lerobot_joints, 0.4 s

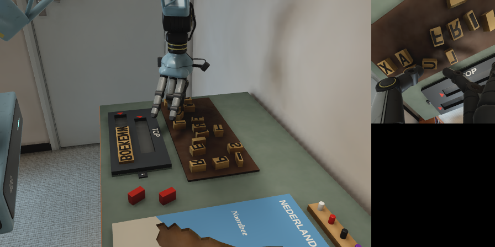R joints -10 50 35 99 -38 47 -165, 615 389 61, -3 -4 -100, -64 -77 5, 43, tips 0 -34 176, 30 125 157, 0 32 178, -30 122 159. Torso joints 494. Camera 285 -516 536, 32 81 -50, 93 -37 1
{"j1.pos": -10.3, "j2.pos": 49.5, "j3.pos": 35.4, "j4.pos": 99.1, "j5.pos": -38.4, "j6.pos": 47.0, "j7.pos": -165.4, "grip.pos": 28, "thumb_x.pos": 0.0, "thumb_y.pos": -33.8, "thumb_z.pos": 175.5, "index_x.pos": 30.3, "index_y.pos": 124.7, "index_z.pos": 156.9, "middle_x.pos": 0.0, "middle_y.pos": 32.2, "middle_z.pos": 177.7, "ring_x.pos": -30.3, "ring_y.pos": 122.4, "ring_z.pos": 159.1, "t1.pos": 494.5}

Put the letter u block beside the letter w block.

{"j1.pos": -8.9, "j2.pos": 51.5, "j3.pos": 37.5, "j4.pos": 97.7, "j5.pos": -41.2, "j6.pos": 48.1, "j7.pos": -164.6, "grip.pos": 28, "thumb_x.pos": 0.0, "thumb_y.pos": -33.5, "thumb_z.pos": 175.5, "index_x.pos": 30.3, "index_y.pos": 124.6, "index_z.pos": 157.0, "middle_x.pos": 0.0, "middle_y.pos": 32.7, "middle_z.pos": 177.7, "ring_x.pos": -30.3, "ring_y.pos": 125.9, "ring_z.pos": 155.6, "t1.pos": 495.5}
